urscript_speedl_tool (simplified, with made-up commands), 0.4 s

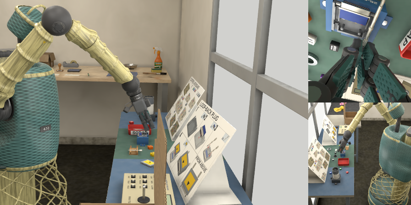R -9 529 1723, 41 91 2, -4 0 100, 6. Camera 606, 1 23 97, 100 -3 0

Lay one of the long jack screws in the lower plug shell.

speedl(in_tool([-0.007, 0.003, 0.008, -0.01, 0.00, -0.01]), a=5)
rq_move(255)
